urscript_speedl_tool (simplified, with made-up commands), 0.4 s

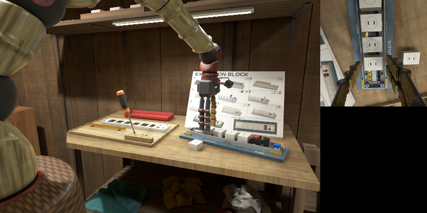R 194 259 849, 1 100 0, -63 1 -78, 60. Base. Camera 1130, 0 21 98, 100 2 0

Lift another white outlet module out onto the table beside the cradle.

speedl(in_tool([0.001, -0.001, 0.024, -0.01, 0.00, 0.00]), a=5)
rq_move(217)
set_base([0.000, 0.000, 0.000])
